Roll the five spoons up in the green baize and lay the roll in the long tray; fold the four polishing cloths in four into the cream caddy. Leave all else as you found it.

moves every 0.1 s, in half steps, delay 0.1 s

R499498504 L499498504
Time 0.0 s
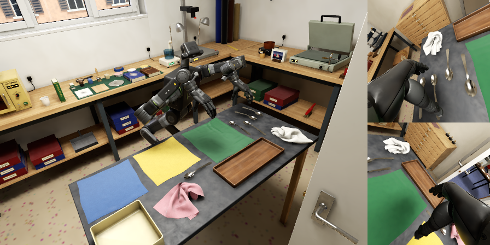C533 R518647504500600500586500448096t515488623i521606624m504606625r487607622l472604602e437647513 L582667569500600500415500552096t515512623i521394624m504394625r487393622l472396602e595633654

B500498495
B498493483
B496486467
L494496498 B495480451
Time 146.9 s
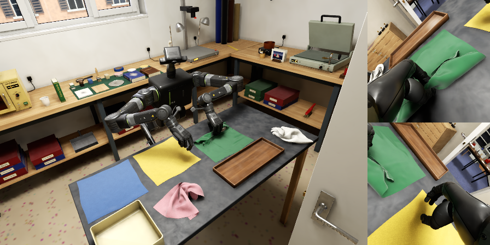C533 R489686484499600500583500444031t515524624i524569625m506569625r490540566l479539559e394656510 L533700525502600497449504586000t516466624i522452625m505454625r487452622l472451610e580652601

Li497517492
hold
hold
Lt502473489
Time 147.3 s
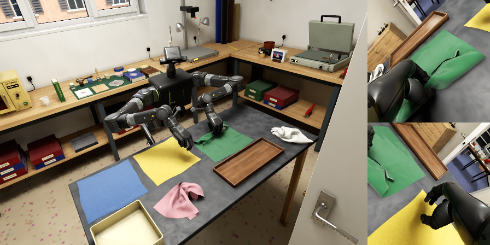C533 R489686484499600500583500444031t515524624i524569625m506569625r490540566l479539559e394656510 L533700526502600497449504586000t516466624i522451625m505454625r487452622l472451610e580652601

hold
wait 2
L499492504502500501500
L498488506503500503500
L498484506506502507500
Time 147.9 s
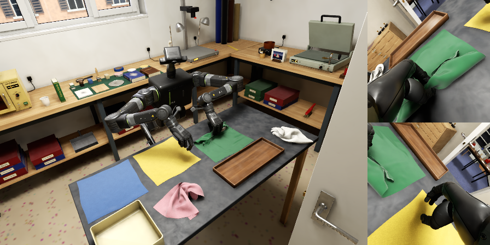C533 R489687484499600500583500444031t515524624i524569625m506569625r490540566l479539559e394656510 L533699526501600498449502586000t516466624i522451625m505454625r487452622l472451610e580651601

L500486506511502511500e501488503
Re500494500 L497484507516502515500
L496484509519504518500
L494482511518504520500
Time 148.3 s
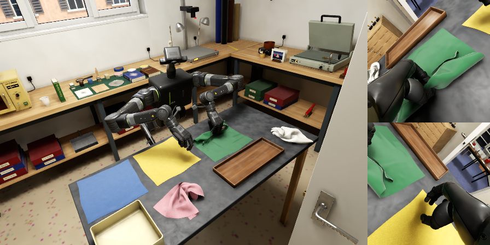C533 R489687484499600500583501444031t515524624i524569625m506569625r490540566l479539559e394656510 L532697527494600506450492586000t516466624i522451625m505454625r487452622l472451610e580650601

L493486512518504520500
L493488512521504519500
L493490512521504519500
L493492512521504519500
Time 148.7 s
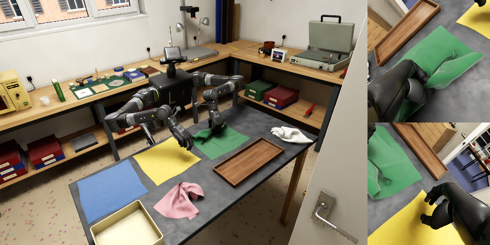C533 R489686484499600500583500444031t515524624i524569625m506569625r490540566l479539559e393656510 L530695529481596520455474585000t516466624i522451625m505454625r487452622l472451610e580650601

L492494514521506519500
L492496514521506519500
L493496512521506519500
L493496512521506519500
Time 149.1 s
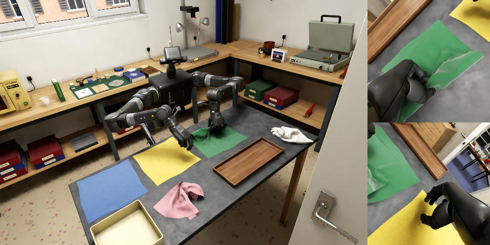C533 R489686484499600500583500444031t515524624i524569625m506569625r490540566l479539559e393656510 L528694532469588536463454581000t516466624i522452625m505454625r487452622l472451610e579652600

L493496512521506519500
L493496512522504517500
L493496512522504517500
L493496512522504517500
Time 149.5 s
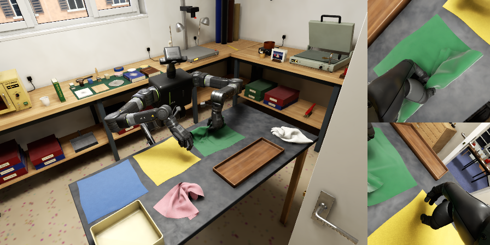C533 R489686484499600500583500444031t515524624i524569625m506569625r490540566l479539559e393656510 L526694535461578549472439574000t516466624i522452625m505454625r487452622l472451610e577655598

L494500511522506517500
L498502506522506517500
L500506500522504517500
L503508497520502516500
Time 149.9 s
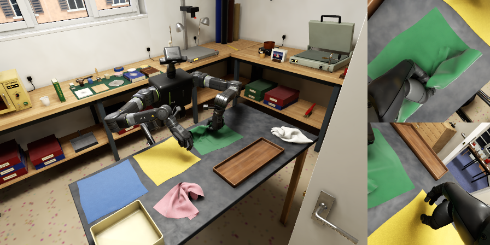C533 R489686484499600500583500444031t515524624i524569625m506569625r490540566l479539559e393656510 L526694536455565561482426565000t516466624i522452625m505454625r487452622l472451610e574658594

L504508495518504513500
L505506498514504509500
L503506499509502505500
L503506499
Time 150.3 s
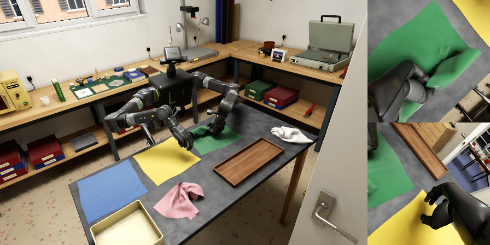C533 R489687484499600500583500444031t515524624i524569625m506569625r490540566l479539559e393656510 L526696535452555568489419557000t516466624i522452625m505454625r487452622l472451610e571660591

L503506499504500501500
hold
hold
hold
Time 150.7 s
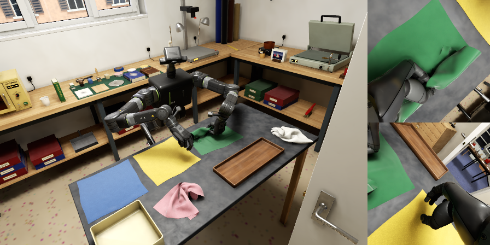C533 R489686484499600500583500444031t515524624i524569625m506569625r490540566l479539559e393656510 L526697535451553570490417555000t516466624i522452625m505454625r487452622l472451610e570661590

hold
L504498500499500497500
L506498496500500494500e491486490
L507498492504500491500
L505500491504498489500
L507500492504498489500
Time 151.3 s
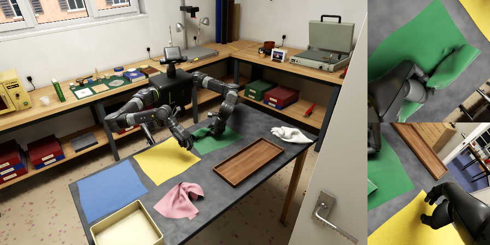C533 R489687484499600500583500444031t515524624i524569625m506569625r490540566l479539559e393656510 L527697533454554570486417554000t516466624i522452625m505454625r487452622l472451610e568658588

L507500494502498490500
hold
L502498501501500498500
hold
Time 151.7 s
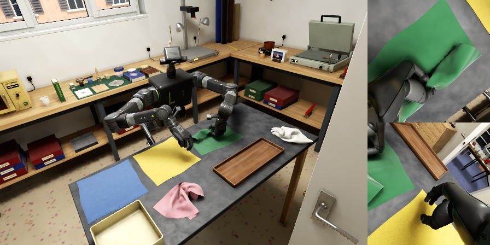C533 R489687484499600500583500444031t515524624i524569625m506569625r490540566l479539559e393656510 L528698532456555570481417553000t516466624i522452625m505454625r487452622l472451610e567657587

hold
hold
hold
hold
L501496503490498492500t502476491i497514494m500505497r500499500l500498500
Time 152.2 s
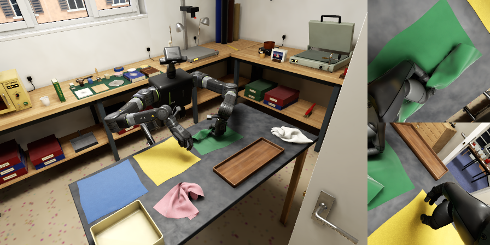C533 R489686484499600500583500444031t515524624i524569625m506569625r490540566l479539559e393656510 L528698532456555571481417553000t516466624i522452625m505454625r487452622l472451610e566657587

L501494503480498484500t500491497i499498500m499490501r499487502l497489502
L504490501472496479500t499514501i499476502m499471502r498472501l498471502
L504490500470496478500t499525501i499469501m500469501r500468500l500467500
L505490498468494477500t499529501i499467498m500471499r501479499l502475498
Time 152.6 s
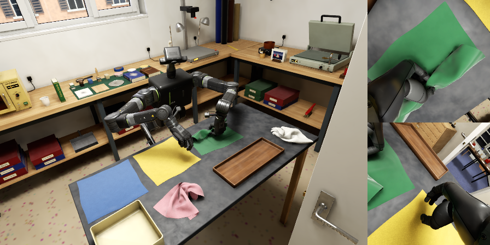C533 R489686484499600500583500444031t515524624i524569625m506569625r490540566l479539559e393656510 L529698531460566564473425561003t516463623i522446626m504444626r486440624l470439612e570655590

L506498496470494478500t500517500i499481498m500476499r503486498l502490498
L506502496475494480500i499487499m500481499r502486498l501495498e515484516
L506504496481494482500t500501500i499490500m500485499
L506504496482494485500i500490500m500487500r500496500
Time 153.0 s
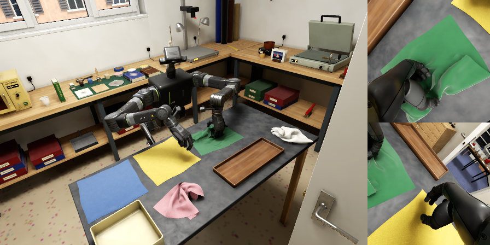C533 R489686484499600500583500444031t515524624i524569625m506569625r490540566l479539559e394656510 L530696530469583547461444573056t515491624i521420625m504419624r488417622l472415610e574651594

L505504498482496485500m500490500
L507504498482496485500i500493500m500493501r499503501
L507504498484496485500i500494500m500495501
L505502498485496488500m500498502r500502500
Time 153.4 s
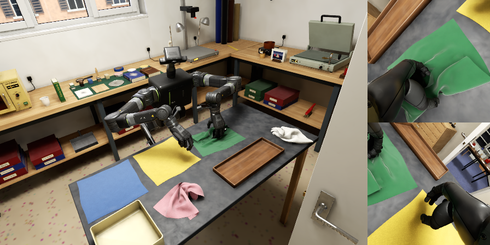C533 R489687484499600500583500444031t515524624i524569625m506569625r490540566l479539559e394656510 L531696528478591535453459578064t515491624i521414625m504410624r488413622l472413609e576649596

L505498498488496491500m500500501r500501500
L504496500490496492500i500499500m500501501
L504492500490498492500i500504500m500503500
L502486501488498493500i500505500m500506500
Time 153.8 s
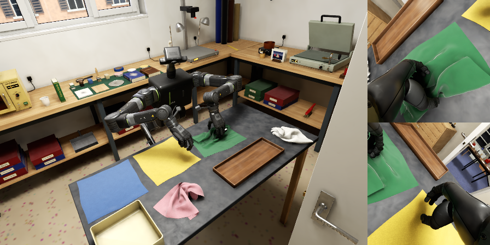C533 R489687484499600500583500444031t515524624i524569625m506569625r490540566l479539559e394656510 L532697527483595526449469580066t515491624i521410625m504409625r488415622l472413609e577648597

L499478504488500493500t500496500i500503500m500501500r500502500l500501500
L499472504488500493500t501484499i500507501m500503500l500502500
L498470506486500491500t500501500i500502500m500502500r500500499l500500501e502476507
L496470509485500490500r500499500l500499500
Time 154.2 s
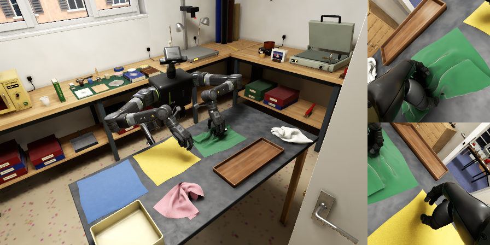C533 R489686484499600500583500444031t515524624i524569625m506569625r490540566l479539559e394656510 L532693526488598518447479582057t515486624i521415625m504413625r488416622l472414609e577646599

L492468514482500487500
L492466516480500486500t500504500
L490468515480500486500
L494480511
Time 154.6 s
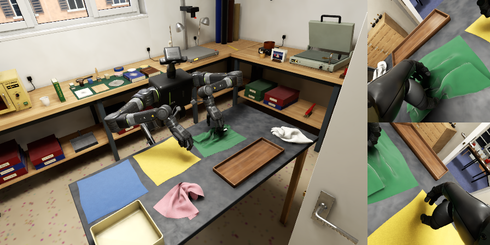C533 R489686484499600500583500444031t515524624i524569625m506569625r490540566l479539559e394656510 L531687528496600506446493584060t515491624i521416625m504415625r488415622l473413609e578641601

R501498503 L498490506494500498500
hold
hold
hold
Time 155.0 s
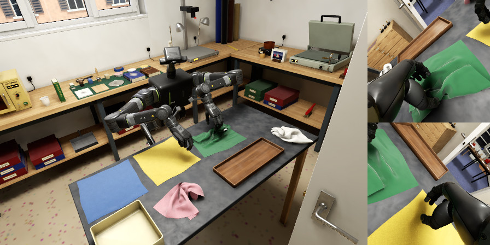C533 R489686484499600500583500444031t515524624i524569625m506569625r490540566l479539559e394656510 L531685528500600500446500584060t515491624i521416625m504415625r488415622l473413609e578640601

L501502503t500495500i500505500m500505500r500505500l500505500
L501506503
L504512501502502501500t500499500i500501500m500501500
L504518500t500492500i500504500m500501500
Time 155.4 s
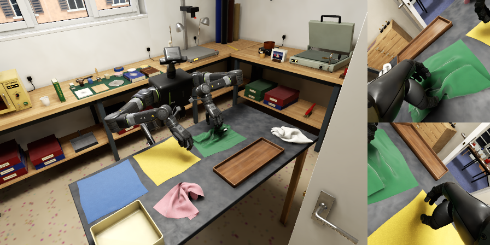C533 R489686484499600500583500444031t515524624i524569625m506569625r490540566l479539559e394656510 L531686528500600500446500584052t515487624i521420625m504419625r488419622l473418609e578640601

L507524498502504501500t500499500i500501500m500501500
L505528498504504501500t500492499i500504500m500503499
L505528498t500502500i500499500m500502500
L504526500502502501500
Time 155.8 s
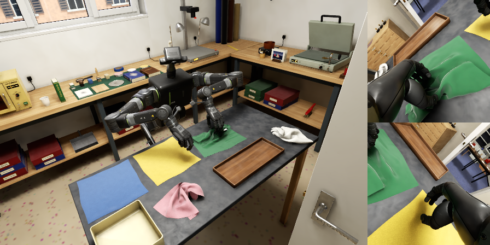C533 R489686484499600500583500444031t515524624i524569625m506569625r490540566l479539559e394656510 L532691528499600502448497585046t515482624i521422625m504421625r488420622l473418609e579643601

L502522501501502503500
L502518501
L501516503e500504500
L501516503502500501500
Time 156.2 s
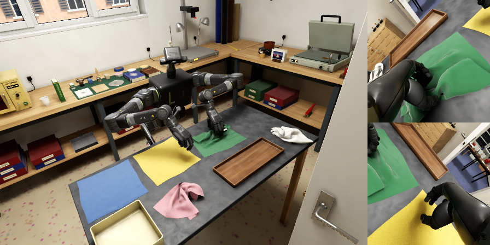C533 R489686484499600500583500444031t515524624i524569625m506569625r490540566l479539559e394656510 L532696527498600503449496586049t515485624i521421625m504421625r488420622l473418609e579646601

L501514503
L499512502
L499508502
L499504502
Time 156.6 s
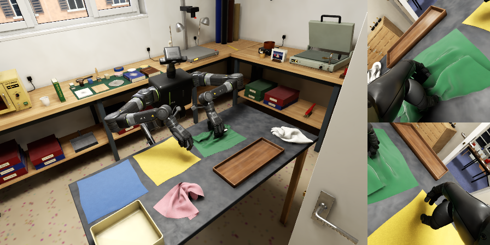C533 R489687484499600500583500444031t515524624i524569625m506569625r490540566l479539559e394656510 L532699527497600504449495586049t515486624i521421625m504421625r488420622l473418609e579647601

L501502503
hold
hold
hold
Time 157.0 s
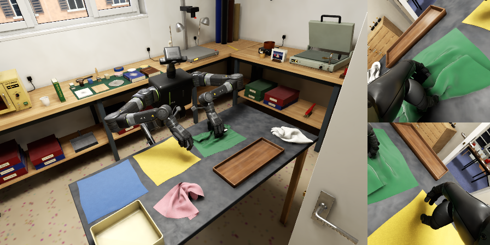C533 R489686484499600500583500444031t515524624i524569625m506569625r490540566l479539559e394656510 L532699527497600504449495586050t515486624i521421625m504421625r488420622l473418609e579648601

Lt499500500
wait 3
L500498504498500499500t500498500i500502500m500502500r500502500l500503500
L499498504496500499500t500495500i500505500m500505500r500505500l500506500
L499498504496500499500l500506500
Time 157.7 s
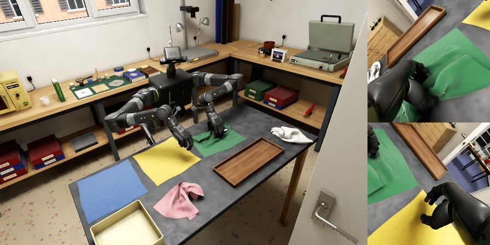C533 R489686484499600500583500444031t515524624i524569625m506569625r490540566l479539559e394656510 L532699527498600504449496586049t515486624i521422625m504422625r488421622l473419609e580648601

L499498502497500497500t500495500i500504500m500505500r500505500l500506500
L501500503495500496500t500496500i500504500m500505500r500505500l500506500
Lt500496500i500504500m500505500r500505500l500506500
L501498503496500499500t500495500i500504500m500505500r500505500l500505500
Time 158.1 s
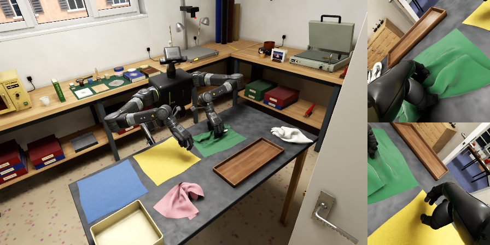C533 R489686484499600500583500444031t515524624i524569625m506569625r490540566l479539559e394656510 L532699527500600501449499586040t515482625i521427625m504428625r488426622l473426609e580648601

Lt500495500i500504500m500505500r500505500l500505500
Lt500495500i500504500m500505500r500505500l500505500
Lt500494500i500504500m500505500r500505500l500505500
Lt500494500i500504500m500505500r500505500l500505500
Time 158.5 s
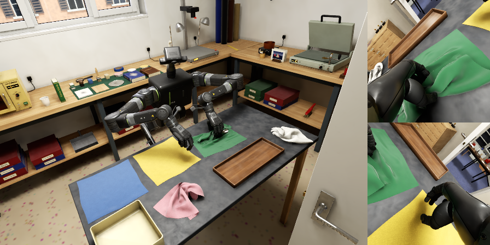C533 R489686484499600500583500444031t515524624i524569625m506569625r490540566l479539559e394656510 L532699527500600500449500586030t515478625i521432625m504434625r488433622l473433609e580648601

Lt500494499i500504500m500505500r500505500l500504500
Lt500493499i500504500m500505500r500501500l500504500
Lt500493499i500504500m500505500l500504500
Li500504500m500505500l500504500
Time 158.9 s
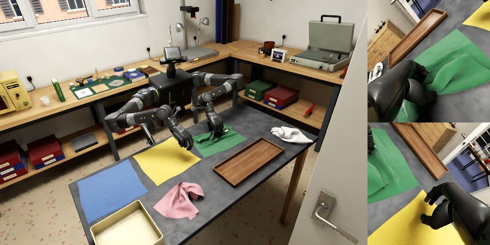C533 R489686484499600500583500444031t515524624i524569625m506569625r490540566l479539559e394656510 L532699527500600500449500586020t515473624i521436625m504440625r488437622l473438609e580648601

Lt500495500i500504500m500505500l500504500
Lt500495500i500504500m499500500l500504500
Lt500494500i500504500l500504500
Lt501493499i500505500m500499499l500504500
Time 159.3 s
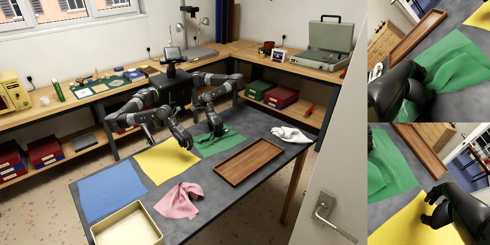C533 R489686484499600500583500444031t515524624i524569625m506569625r490540566l479539559e394656510 L532699527500600500449500586012t514470625i521441625m504443626r488436622l473443609e580648601

Lt501493499i500505500l500505500
Lt501497499i500506499l500505500
Li500507499l500504500
Li500506499r500501500l500502500
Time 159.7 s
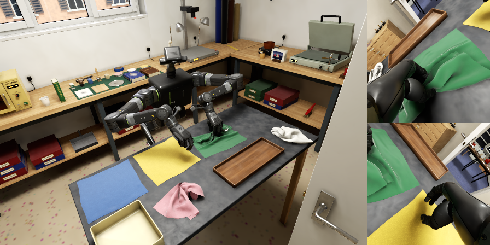C533 R489686484499600500583500444031t515524624i524569625m506569625r490540566l479539559e394656510 L532699527500600500449500586010t515468625i521443626m504442626r488436622l473448609e580648601

Lt501485496i500508497m500503499r500502499l500498500
Lt503475491i499513494m500506497r500503499
Lt504468487i498516492m500507497r500504499
Li498516493
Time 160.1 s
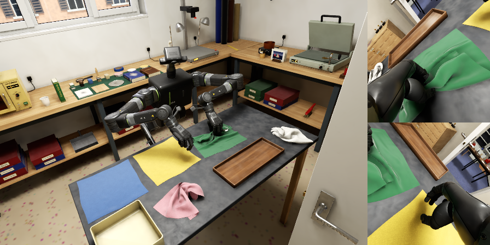C533 R489686484499600500583500444031t515524624i524569625m506569625r490540566l479539559e394656510 L532699527500600500449500586006t514465624i522446626m504443625r488438621l473449609e580648601

Lt504476490i499514494
Lt503483494i501512496m500503499
hold
Lm500504498
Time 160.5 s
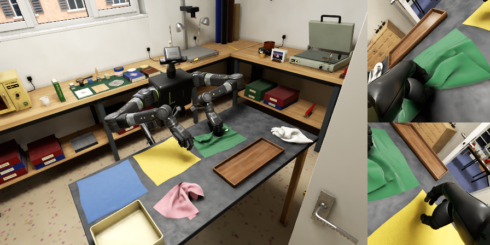C533 R489686484499600500583500444031t515524624i524569625m506569625r490540566l479539559e394656510 L532700527500600500449500586002t515461623i520445626m504444625r487439621l473448609e580648601

Lt503482493i500513495l500501500
hold
hold
L499494504
L499492504
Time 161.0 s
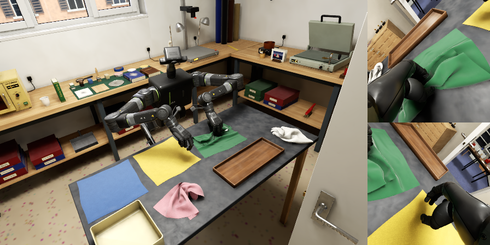C533 R489686484499600500583500444031t515524624i524569625m506569625r490540566l479539559e394656510 L532700527500600500449500586002t515462624i522445626m503444625r487439621l473449609e580648601

L499488504
L499486504
L498486506
L496486511t502481493i498513495m501505498
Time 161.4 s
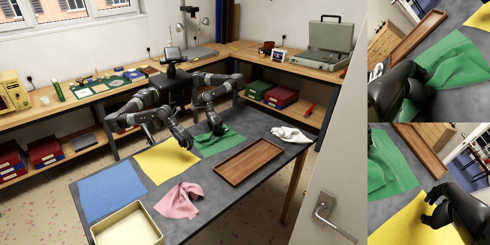C533 R489686484499600500583500444031t515524624i524569625m506569625r490540566l479539559e394656510 L532698528500600500449500586002t515462624i522445626m503444625r487439621l473449609e580647601

L492488514500498500500t503478491i498515494r500502499
L489490519t503475489i498516493m501506497r500503499
L486492520500498500500t503474488i498518492m500507497
L485492524500498500500
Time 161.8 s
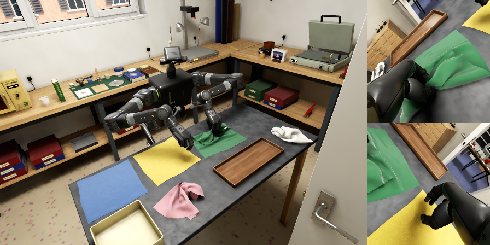C533 R489686484499600500583500444031t515524624i524569625m506569625r490540566l479539559e394656510 L531697530500600500448500585002t515461624i521445626m504444625r487439621l473449609e580646601

L484494526500496500500
L484494526
L484496526500498500500e498492499
L485496524500498500500e498490499
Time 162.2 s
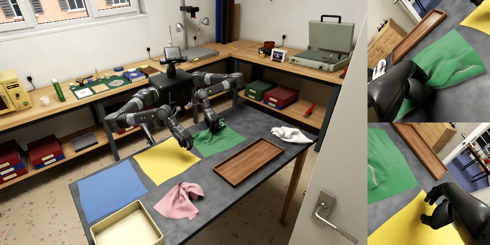C533 R489686484499600500583500444031t515524624i524569625m506569625r490540566l479539559e394656510 L528696534500600500446500584000t514461623i516445625m504446624r487442620l473449609e579646601

L484498526
L484498526500498500500
L484498526
L485498524
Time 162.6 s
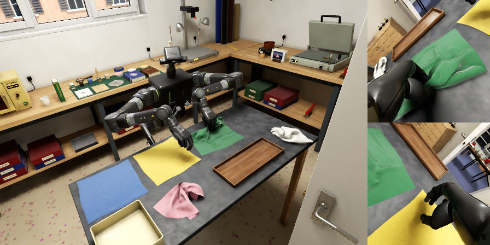C533 R489686484499600500583500444031t515524624i524569625m506569625r490540566l479539559e394656510 L524696539500600500445500584000t514461623i516445625m503446624r487442620l473449609e579645601

L485498524500498500500
L485498522
L487498518
L491498514
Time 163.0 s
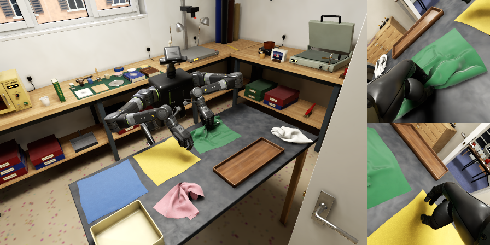C533 R489686484499600500583500444031t515524624i524569625m506569625r490540566l479539559e394656510 L521697543500600500444500583000t514461623i516445625m503446624r487442620l473449609e578645600

L494496511
hold
hold
hold
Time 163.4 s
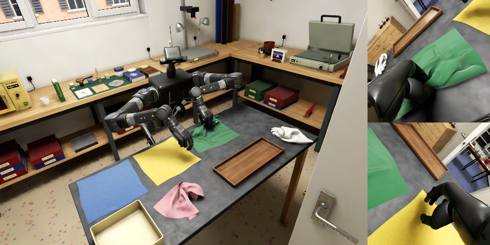C533 R489686484499600500583500444031t515524624i524569625m506569625r490540566l479539559e394656510 L520697545500600500444500583000t514461623i516445625m503446624r487442620l473449609e578645600

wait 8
L501498503
L499500504
L498502506
L497502507
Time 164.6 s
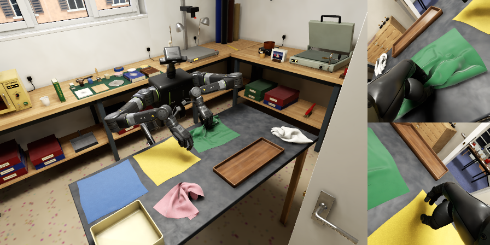C533 R489686484499600500583500444031t515524624i524569625m506569625r490540566l479539559e394656510 L520697545500600500444500583000t514461623i516445625m503446624r487442620l473449609e578645599

L497502507
L497504507500502500500
L497504507
L497504507
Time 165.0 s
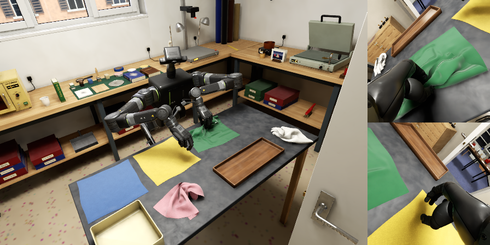C533 R489686484499600500583500444031t515524624i524569625m506569625r490540566l479539559e394656510 L519698546500600500445500584000t514461623i516445625m503446624r487442620l473449609e578645599

hold
L499500504500502500500
L499498504
hold
